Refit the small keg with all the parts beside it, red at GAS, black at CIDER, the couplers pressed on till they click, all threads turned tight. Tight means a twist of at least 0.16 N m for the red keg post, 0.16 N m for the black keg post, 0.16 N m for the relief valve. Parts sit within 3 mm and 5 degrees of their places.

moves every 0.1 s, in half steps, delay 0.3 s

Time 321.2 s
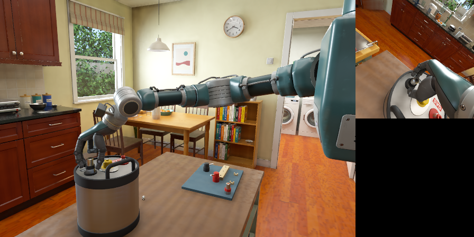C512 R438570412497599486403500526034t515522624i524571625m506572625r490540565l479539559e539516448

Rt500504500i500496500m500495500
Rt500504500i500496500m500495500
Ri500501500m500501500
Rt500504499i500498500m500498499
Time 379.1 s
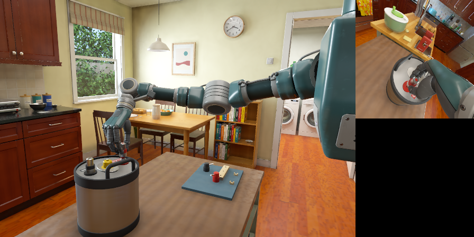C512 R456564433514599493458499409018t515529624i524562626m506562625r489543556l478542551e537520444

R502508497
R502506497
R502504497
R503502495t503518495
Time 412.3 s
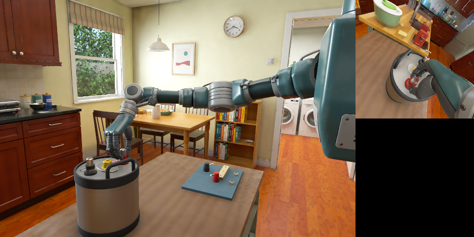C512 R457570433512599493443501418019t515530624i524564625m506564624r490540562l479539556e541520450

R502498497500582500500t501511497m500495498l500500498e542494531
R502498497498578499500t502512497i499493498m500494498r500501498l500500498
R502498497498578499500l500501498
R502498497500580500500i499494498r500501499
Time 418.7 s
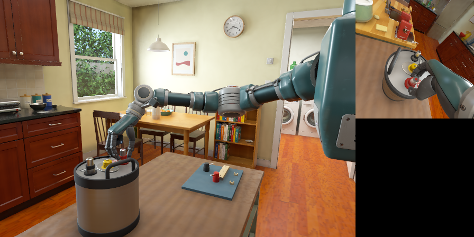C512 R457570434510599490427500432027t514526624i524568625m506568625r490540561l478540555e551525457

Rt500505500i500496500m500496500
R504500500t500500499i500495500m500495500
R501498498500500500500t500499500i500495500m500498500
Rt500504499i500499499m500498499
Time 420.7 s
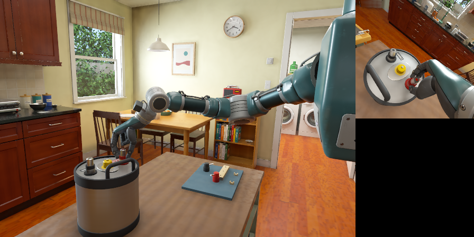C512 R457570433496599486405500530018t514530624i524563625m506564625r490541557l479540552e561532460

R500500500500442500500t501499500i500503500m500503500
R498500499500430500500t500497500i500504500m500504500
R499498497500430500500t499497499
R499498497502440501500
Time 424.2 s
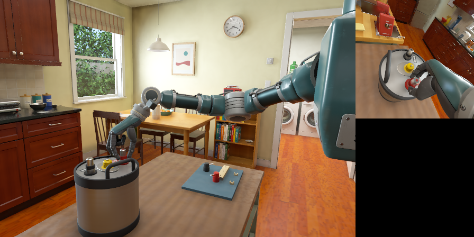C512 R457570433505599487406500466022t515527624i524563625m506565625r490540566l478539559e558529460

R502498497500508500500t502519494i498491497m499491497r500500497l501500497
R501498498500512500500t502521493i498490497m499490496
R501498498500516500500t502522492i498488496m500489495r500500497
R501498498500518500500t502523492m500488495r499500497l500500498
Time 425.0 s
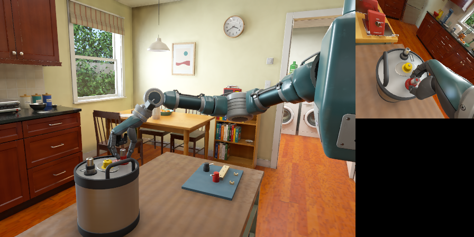C512 R457570433503599486402500481017t514530624i524562625m506563625r490540559l479539553e559530461

R501498498500512500500t504528489r500501499l500501499
Rt504530488i498485495m500486494
Ri497485494r500501499l500501499
hold
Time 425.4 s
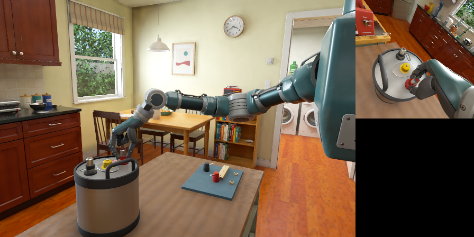C512 R457570433501599486400500494017t515530624i524562625m506563625r490541557l479540552e561530461

hold
R502498497503508499500r500502499l500501500e499494502
R502498497502516501500
R501498498500518500500
R501498498500518500500
R502498497500518500500
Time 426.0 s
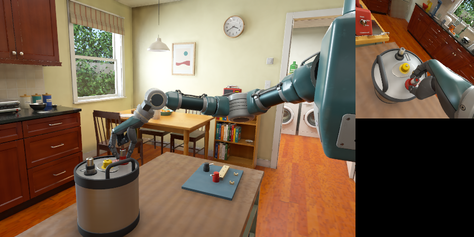C512 R457570433500599486400500498017t515530624i523562625m506563625r490542556l478541551e561530461

R502498497500516500500
R501498498500510500500
R501498498500504500500
hold
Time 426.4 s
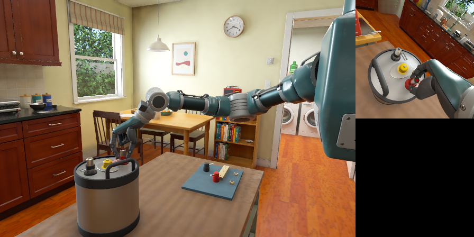C512 R457570433498599486401500511017t515530624i523562625m506563625r490543556l478542551e561531461

hold
R501498498500508500500
R502498497500516500500
R502498497500518500500
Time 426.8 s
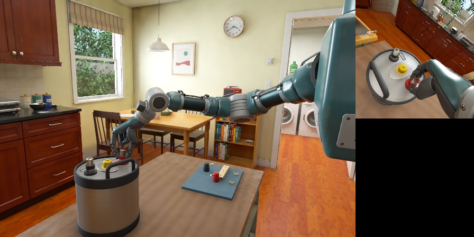C512 R457570433497599486401500516017t515530624i523562625m506563625r490543556l478542551e561531461

R502498497500518500500
R502498497500518500500
R502498497501518498500
hold
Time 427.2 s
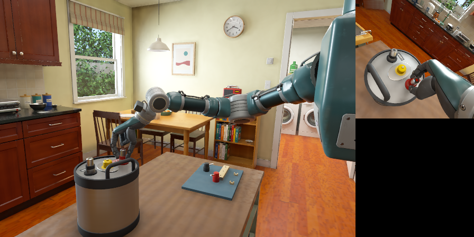C512 R457570433496599486403500525017t514530624i523562625m506563625r490543556l478542551e561532461

R501498498500504500500
hold
hold
R502498497502508501500
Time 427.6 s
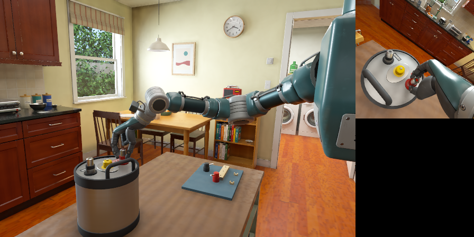C512 R457570433495599487407500536017t514530624i523561625m506563625r490543556l478542551e560532460

R502498497500516500500e494498499
R502498497500518500500
R503498499500518500500
R503498499500518500500
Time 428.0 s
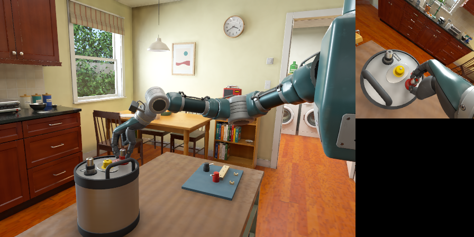C512 R457570433494599487408500539017t514530624i523562625m507563625r490543556l478542551e560533459

R504498498501518498500
Rt507530488m499485493
R503498499500504500500
R503498499
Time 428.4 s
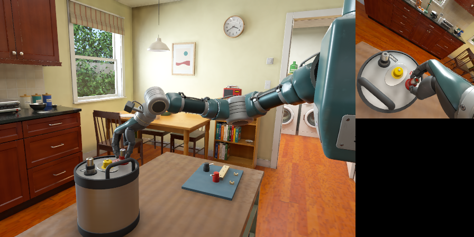C512 R457570433492599488414500550017t513530624i523561625m507563625r490543556l478542551e559533459

hold
R501500498500502500500
R502500497500510500500
R502500497501518498500t509530487m499484492
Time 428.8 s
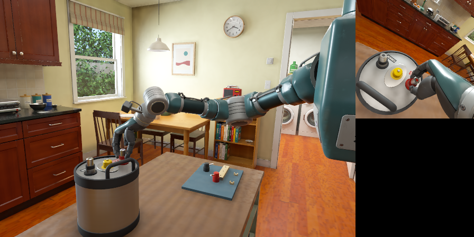C512 R457570433492599488416500555017t513531624i523561625m507563625r490543556l478542551e558533458

R502500497501520498500
R502498497500520500500
hold
R501500498500504500500
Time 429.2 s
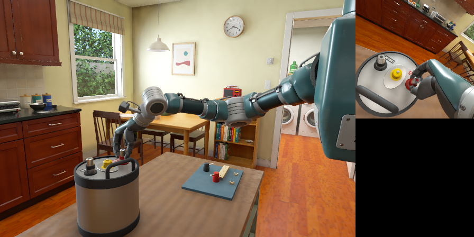C512 R457570433492599489421500562017t512531624i523561625m507563625r490543556l478542551e557534457

hold
hold
R502498497500510500500t511530487m498483492
R502498497500516500500
R502498497500518500500
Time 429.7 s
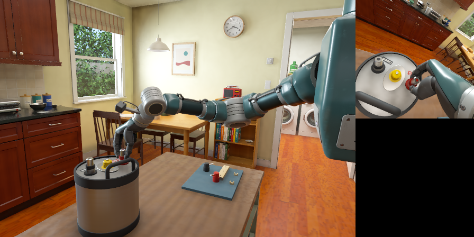C512 R457570433490599490425500567017t512531624i524561625m507564625r490543556l478542551e556534456

R502498497500518500500
R501498498500512500500
hold
hold
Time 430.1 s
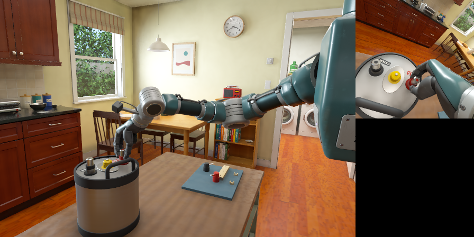C512 R457570432489599490433500574017t512531623i524561625m506564625r490543556l478542551e554535454

R501500498501508498500
R501500498501512498500t512530487
R502498497500510500500
hold
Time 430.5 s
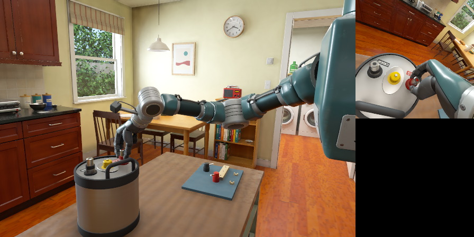C512 R457570433489599491435500576017t512531623i524561625m506564625r490543556l478542551e554535453

hold
R501498498500508500500
R501500498500512500500t513530487
hold
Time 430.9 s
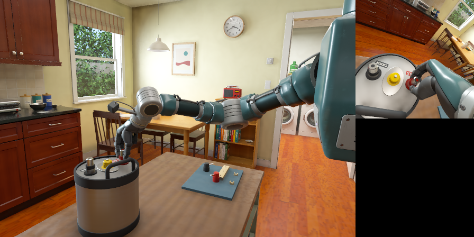C512 R457570432489599491439500579017t512531623i524561625m506564625r490543556l478542551e552535452

R501498498500504500500
hold
hold
R502500497500508500500t514530487i497485494
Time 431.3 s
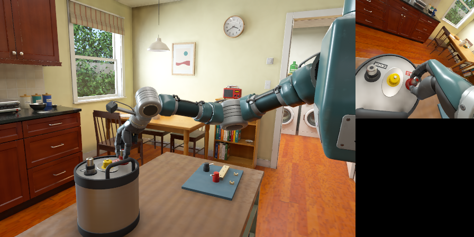C512 R457570433488599492443500582017t512531624i524561625m506564625r490543556l478542551e552536451

R502500497500514500500e490494494
hold
hold
hold
R501498498500508500500
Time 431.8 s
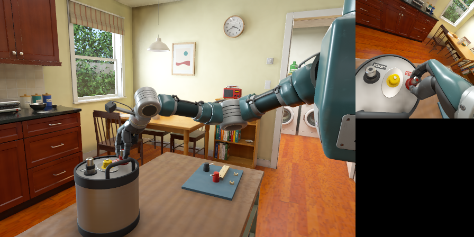C512 R457570433488599492447500585017t513531624i524561625m506564625r490543556l478542551e551535451

R501498498500514500500
hold
hold
Rt501525490
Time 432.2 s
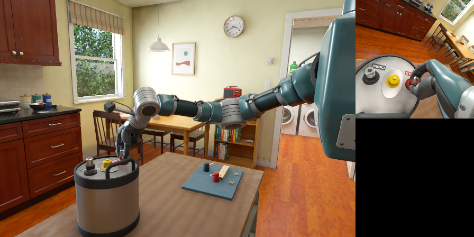C512 R457570433488599493449500586017t514531624i524561625m506563625r490543556l478542551e550535450

Rt491512495i499489496m500487494
Rt492508497
R506496494t495504499i499495499m500493498
R503498495t500500499i499501500m500499500
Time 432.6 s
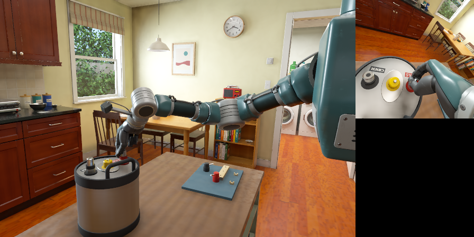C512 R456570433487599494453500588000t529549617i522556623m505560624r490543556l478542551e549535450

R500498496t500499500i499501500m500501500
R497498498t500499499i500502499m500501499
R493496496t499498500i500502499m500501499
R493494496t499497500i500503499m500503499
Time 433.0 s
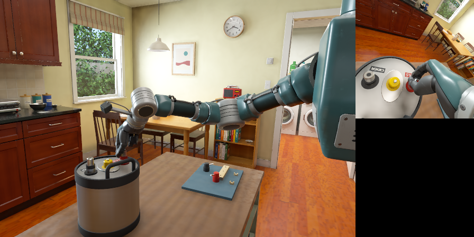C512 R456570433488599494453499588000t529549617i523557624m506561625r490543556l478542551e549535449

R496492495t493483505i500511501m500511500r500499502l500500502
R498490496t490479506i501513502m500511501r500498506l501498505
R500486496t489480506i501511502r500498504l501497505
R502480497t492487503i501506501r500498507l501498505
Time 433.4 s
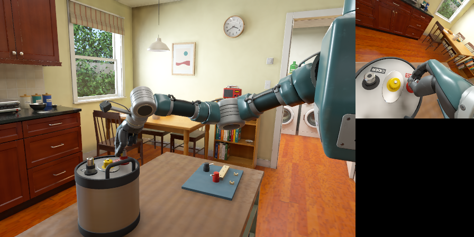C512 R455569433488599493453500588000t529546617i522559623m506563624r490543556l478542551e548535449

R502472497t495493502l500500503
R501464498t497496500i500502500r500499505l500500503
R501464498m501501501r500500502
R502468497
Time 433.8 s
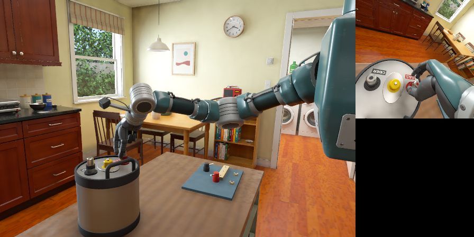C512 R455567433488599493453500588034t518524624i523573625m506574625r490541561l479539556e548533449

R502476497t500499500
R500484496
R500492496
R501496498
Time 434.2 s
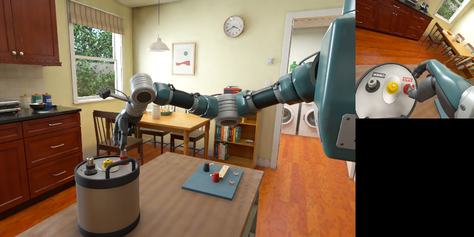C512 R455560433487599493453500588039t515520624i523574625m506575625r490540566l478539559e546531449

hold
hold
hold
hold
